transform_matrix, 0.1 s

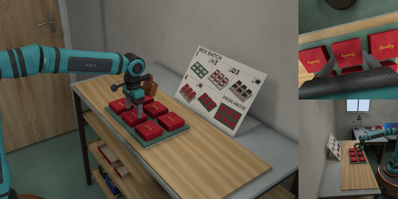R 661 126 81, 0 0 -100, -25 97 0, 84. Camera 348 -932 780, 30 81 -50, 94 -34 0
matrix: -0.968 -0.251 0.001 0.661 -0.251 0.968 0.002 0.126 -0.001 0.001 -1.000 0.081; gripper: 0.084

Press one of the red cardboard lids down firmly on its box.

matrix: -0.968 -0.251 0.001 0.661 -0.251 0.968 0.002 0.126 -0.002 0.002 -1.000 0.081; gripper: 0.098
